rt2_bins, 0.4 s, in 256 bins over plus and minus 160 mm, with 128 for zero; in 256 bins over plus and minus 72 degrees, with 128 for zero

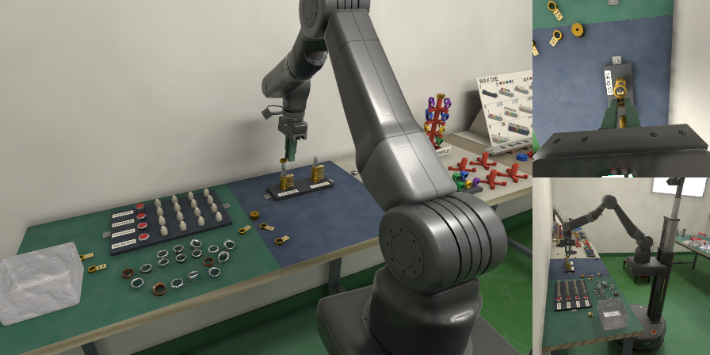R 686 -4 930, -1 8 -100, 99 12 0, 13. Base. Camera -218 316 1358, 86 -22 -47, -27 -96 -3

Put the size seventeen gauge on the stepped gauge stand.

0 129 127 95 128 128 128 255 128 128 128
